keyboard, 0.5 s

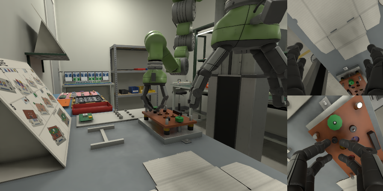R 43 146 610, -1 100 -7, 98 0 -18, 16, tips 19 -16 146, 18 16 146, -18 14 146, -18 -14 146. L 164 55 272, 0 100 0, -98 0 19, 126, tips 18 74 147, 18 -74 147, -18 -74 147, -18 74 147. Base. Camera 228, 0 16 99, 100 1 0

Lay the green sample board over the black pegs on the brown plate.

R> a21 r14 w6 q3 z30 thumb 0 -18 0 index 0 17 0 middle 0 18 0 ring 0 -18 0
